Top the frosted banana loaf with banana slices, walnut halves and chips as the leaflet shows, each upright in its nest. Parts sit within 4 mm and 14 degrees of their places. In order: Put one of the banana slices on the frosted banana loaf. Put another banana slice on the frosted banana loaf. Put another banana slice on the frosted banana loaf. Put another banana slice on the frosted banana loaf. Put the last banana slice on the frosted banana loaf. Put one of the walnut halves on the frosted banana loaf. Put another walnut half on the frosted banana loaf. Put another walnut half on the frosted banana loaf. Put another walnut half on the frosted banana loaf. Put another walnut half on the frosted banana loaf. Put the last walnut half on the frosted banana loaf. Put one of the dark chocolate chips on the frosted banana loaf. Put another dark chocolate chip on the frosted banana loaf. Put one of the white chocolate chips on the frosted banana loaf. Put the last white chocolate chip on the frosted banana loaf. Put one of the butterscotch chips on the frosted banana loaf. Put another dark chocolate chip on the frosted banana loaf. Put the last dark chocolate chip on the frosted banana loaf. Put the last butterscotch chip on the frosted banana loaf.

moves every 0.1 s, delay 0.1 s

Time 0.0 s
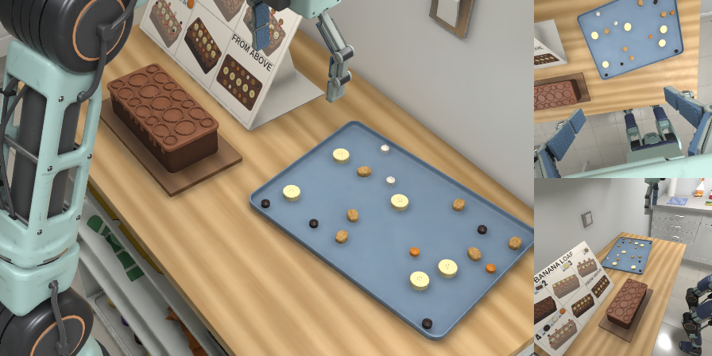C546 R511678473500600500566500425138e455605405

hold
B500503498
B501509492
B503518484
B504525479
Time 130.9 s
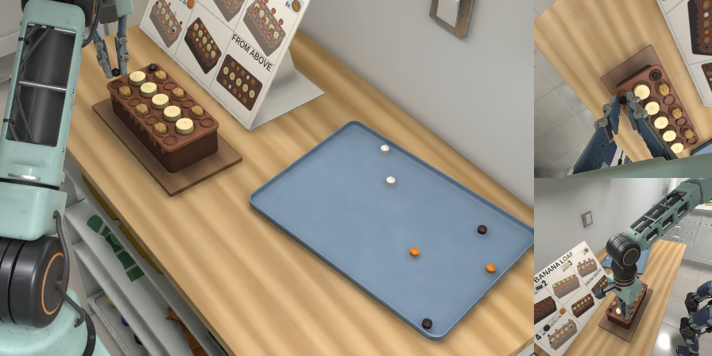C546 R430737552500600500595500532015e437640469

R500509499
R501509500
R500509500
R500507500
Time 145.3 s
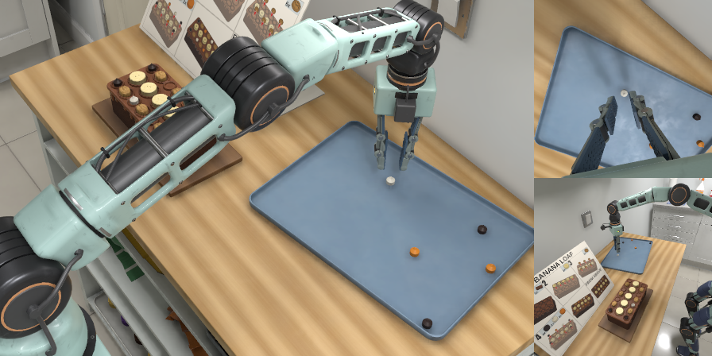C546 R557753504499600500600501492026e494662446

hold
hold
R500504500
R500508500
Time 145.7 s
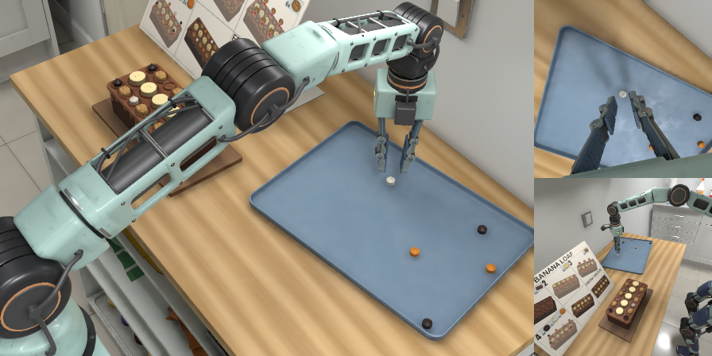C546 R557754504500600500600500492026e494662446

R500512500
R500514500
R500514501
R500511501
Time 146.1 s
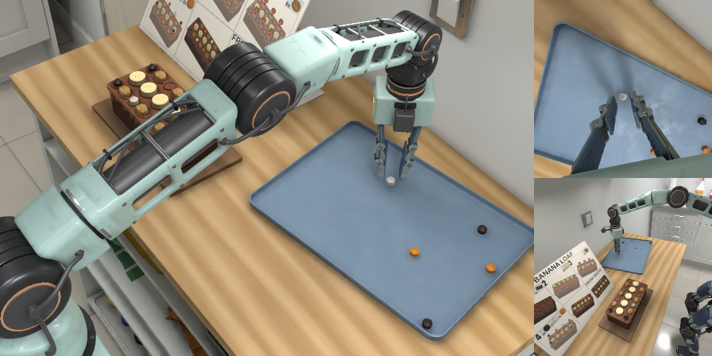C546 R557758504500600500600500492026e495664447

R500507500
R500505499
R500503500
hold
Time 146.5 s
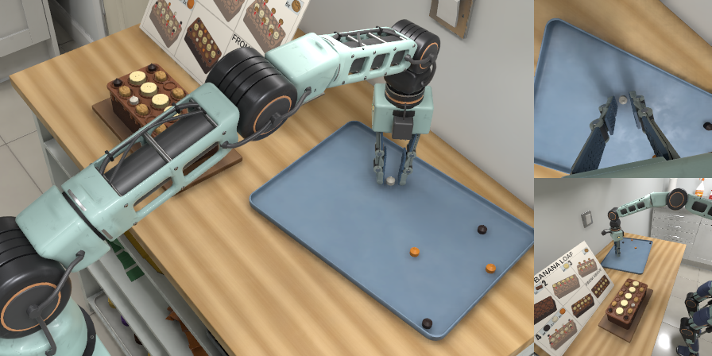C546 R557762504500600500600500492026e495666447

hold
R500500500500500500486
hold
hold
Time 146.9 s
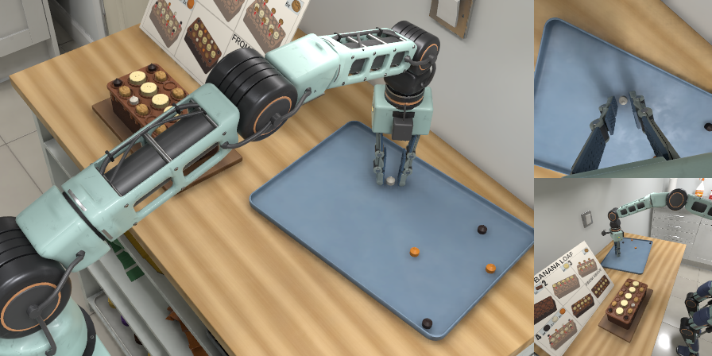C546 R557762504500600500600500492023e495666447

hold
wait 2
R500496500
R500491500
R499482500
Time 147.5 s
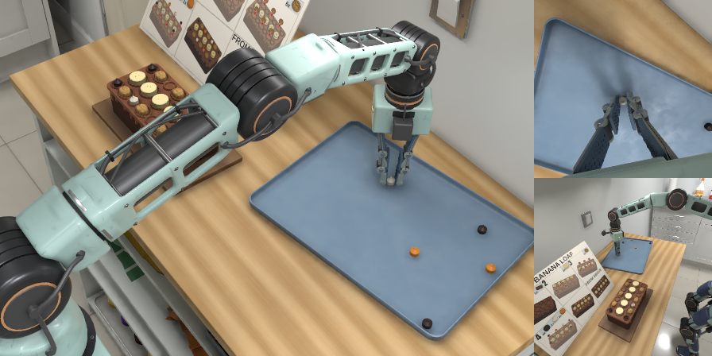C546 R557762504500600500600500492015e495666447

R494475502
R481473507
R466477511500499500500
R457480515
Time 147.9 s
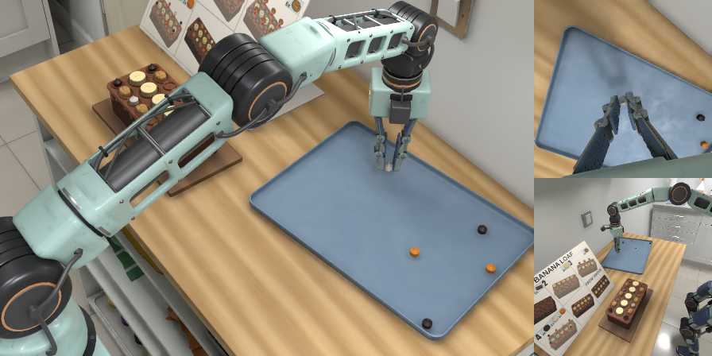C546 R554752506500600500600500492015e492658447

R452481516499498500500
R450482517499498501500
R450483517500498501500
R450484517
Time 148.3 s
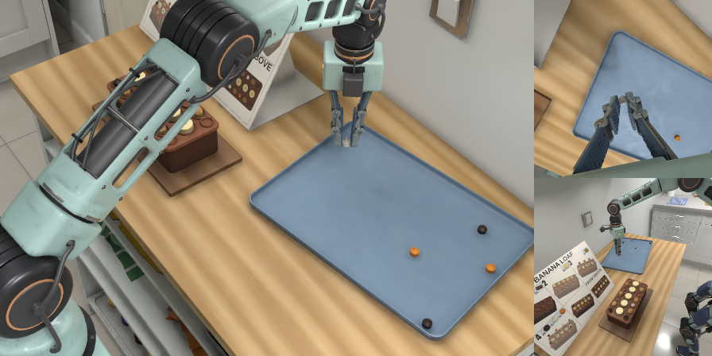C546 R534744513501600500600499494015e482643448

R449484518500498501500
R450485517
R450487517499498500500
R449488517
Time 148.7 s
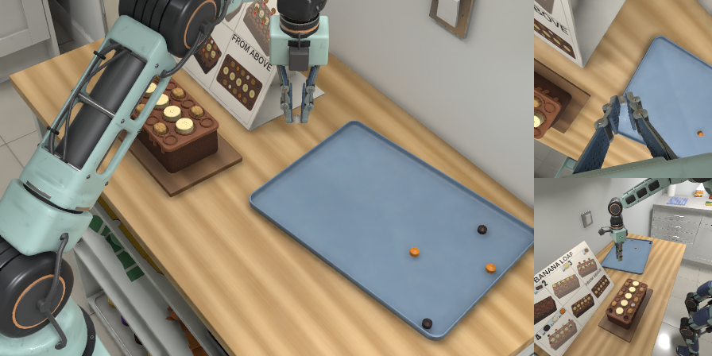C546 R512737521500600500600500497015e471634449

R449490518500498501500
R450495518
R448500517500499501500
R451503517500498500500
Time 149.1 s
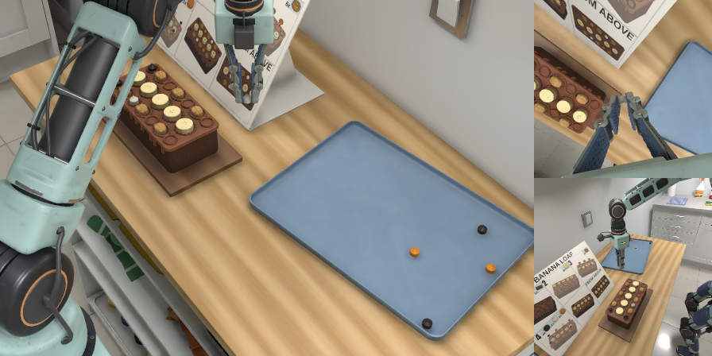C546 R489733529500600500600500499015e461630452

R454504516
R462506513500499501500
R472507510
R482507507
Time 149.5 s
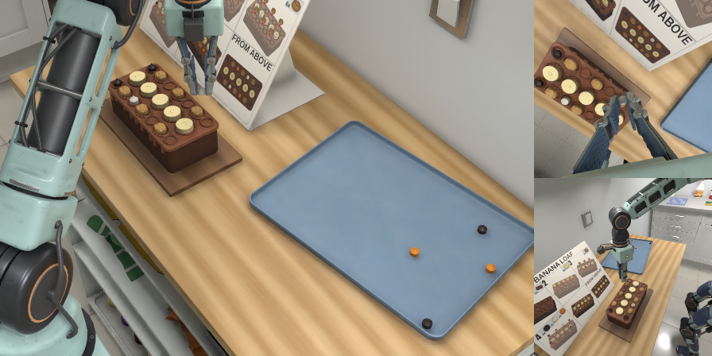C546 R470735535500600500600500501015e453630456

R490506503
R496504501
hold
hold
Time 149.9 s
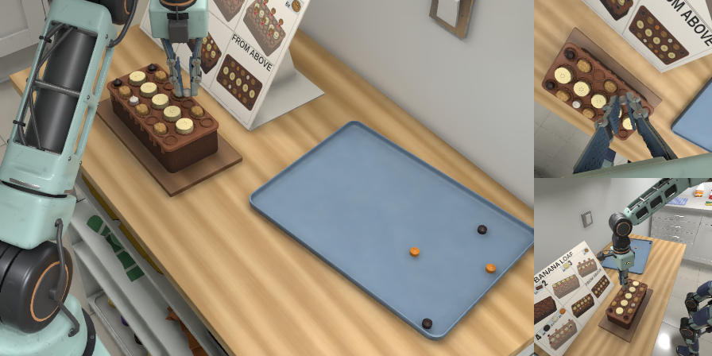C546 R464737537500600500600500501015e451631458

R500500500
hold
R500503500
R500507500
R500510500
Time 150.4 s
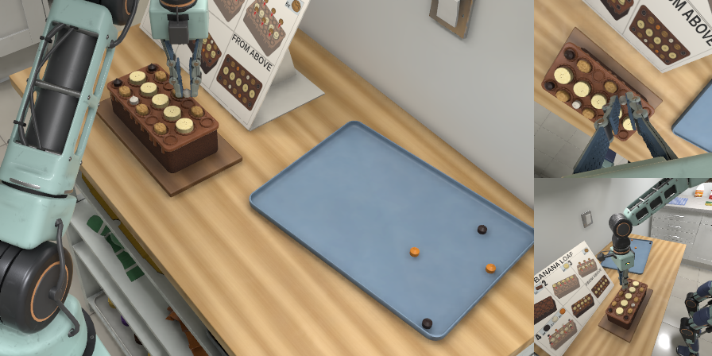C546 R464738537500600500600500501015e451631458

R500510501
R500508501
R500507500
R500505500
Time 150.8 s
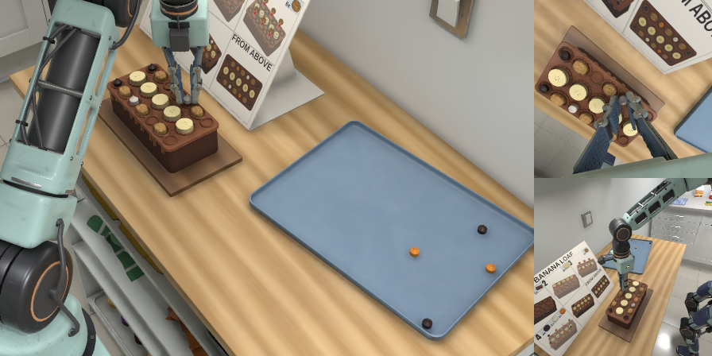C546 R464742538500600500600500501015e452633460

R500504500
hold
R500503500500500499504
hold
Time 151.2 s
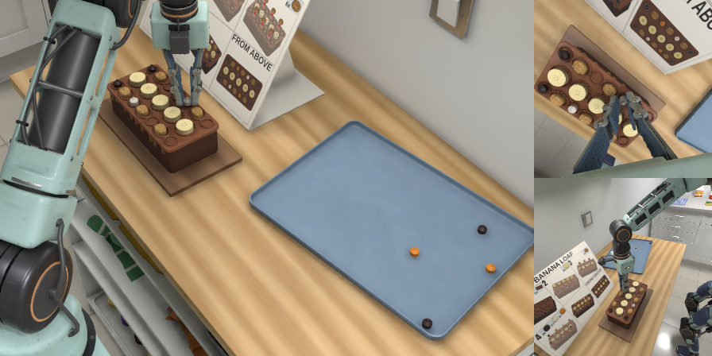C546 R464743538500600500600500501015e452633460

R500502500
hold
hold
hold
hold
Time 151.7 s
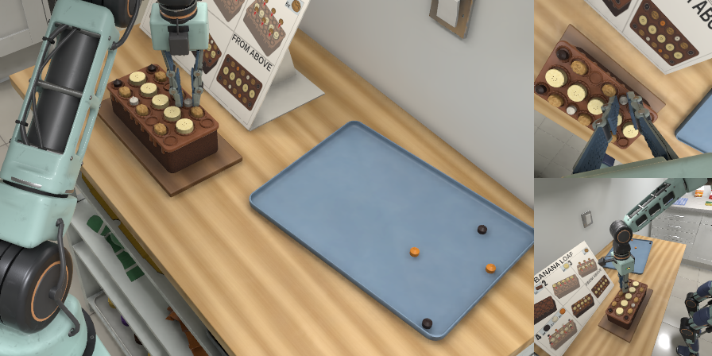C546 R464743538500600500600500501019e451633460

R500496500
R501490500
R502482499
R506477495500500500507
R519481486500501500500
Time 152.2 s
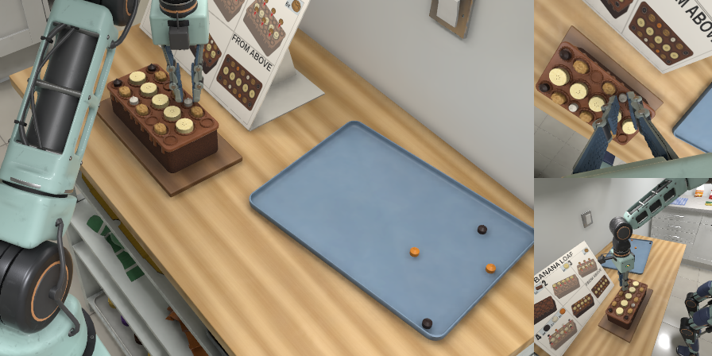C546 R465739537500600500600500501019e451632458

R532489476500503501500
R541494470500504501500e520488479
R543496468499504500500
R544498467499504500500
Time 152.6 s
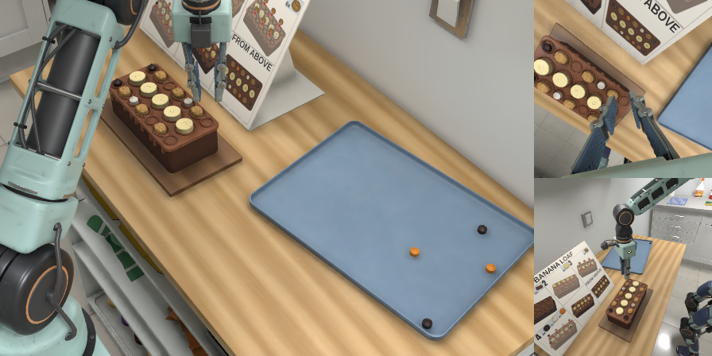C546 R477733528500600501600500498026e456626451

R544500467500504500500
R544503468500504500500
R545506467499504500500
R544508468499504500500
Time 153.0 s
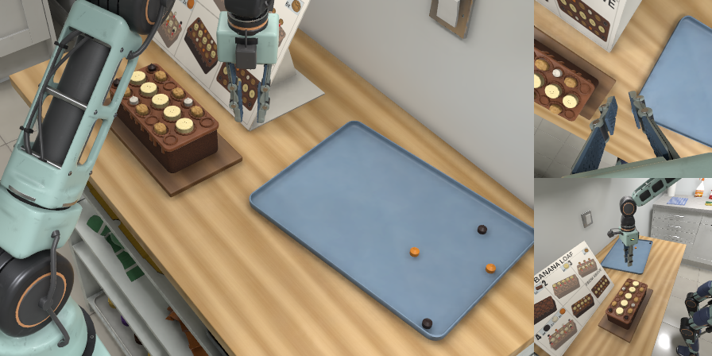C546 R496733514500600501600500492026e463622442

R543509468500505500500
R543509468500505500500
R544509467500505499500
R544509469500505499500
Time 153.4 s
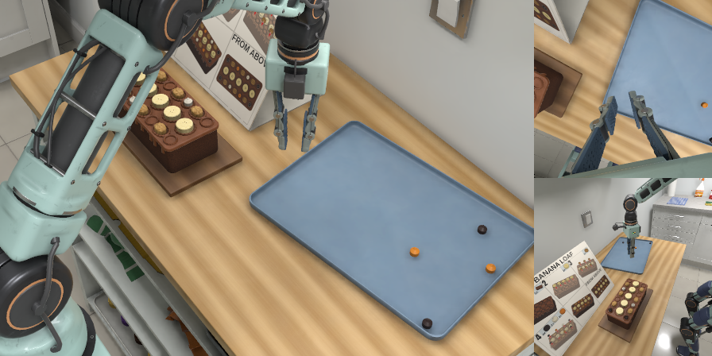C546 R515737499499600500599501485026e471623436

R544510468500504500500
R544512468499504500500
R544512468499504499500
R542512469500504499500
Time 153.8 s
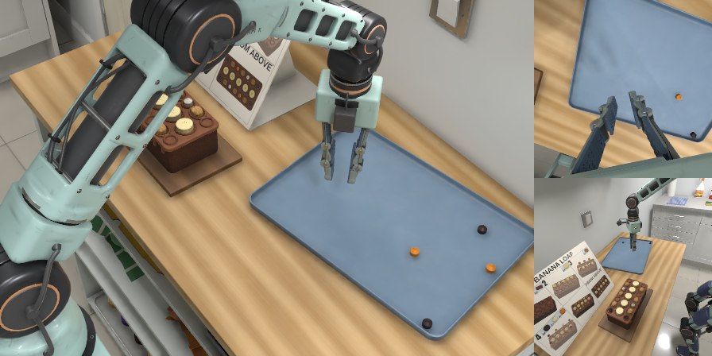C546 R534741485499600500598501478026e480627432

R543512468500504499500
R540512470500504500500
R536511473500504500500
R530512477500503499500
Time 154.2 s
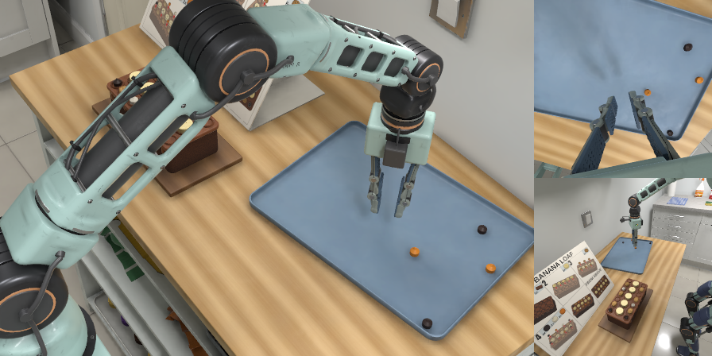C546 R552747471499600500596501473026e489634427

R522514484500502499500
R512512492
R506509496
R501505499
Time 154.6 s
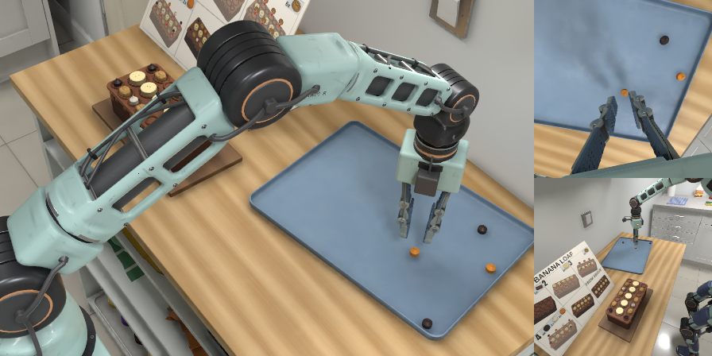C546 R562752464499600500595500469026e496640425

hold
hold
hold
R500504500
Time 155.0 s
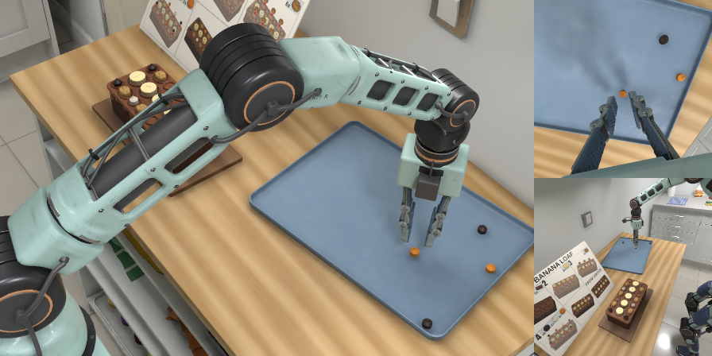C546 R563753463500600500595500469026e496641425

R500509500
R500513500
R500513501
R500513501
